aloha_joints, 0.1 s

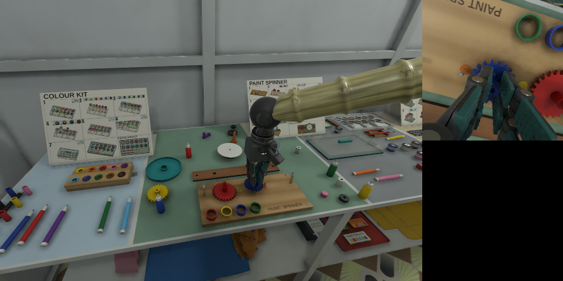R joints 153 49 31 130 -62 -66 57, 544 -258 872, 0 0 -100, 4 100 0, 13. Torso joints 435. Base. Camera 137 -20 1305, 82 -18 -54, -21 -98 0
[2.670, 0.854, 0.538, 2.268, -1.089, -1.146, 0.994, 0.11, 0.435, 0.000, 0.000, 0.000]

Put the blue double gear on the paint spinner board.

[2.667, 0.852, 0.534, 2.272, -1.095, -1.141, 0.998, 0.00, 0.435, 0.000, 0.000, 0.000]
